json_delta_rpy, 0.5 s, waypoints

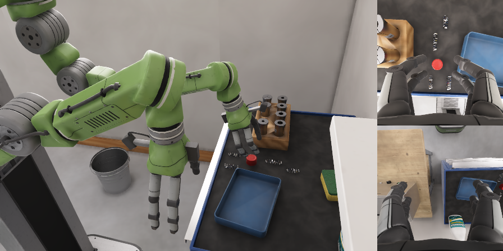R 615 -162 242, 0 0 -100, 0 100 0, 126, tips 18 -74 147, 18 74 147, -18 74 147, -18 -74 147. L 720 207 84, 37 1 -93, 2 -100 0, 53, tips 18 35 147, 18 -35 146, -18 -35 146, -18 35 146. Camera 794 -527 695, -29 76 -58, 95 29 -9

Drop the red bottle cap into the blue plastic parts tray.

{"right": {"position": {"x": -0.4, "y": 0.2, "z": 0.1}}, "left": {"position": {"x": 8.8, "y": 6.9, "z": -35.7}, "grip": 0.43, "thumb": {"thumb_x": 0.0, "thumb_y": -1.4, "thumb_z": 0.0}, "index": {"index_x": 0.0, "index_y": 1.3, "index_z": 0.0}, "middle": {"middle_x": 0.0, "middle_y": 1.3, "middle_z": 0.0}, "ring": {"ring_x": 0.0, "ring_y": -1.3, "ring_z": 0.0}}}
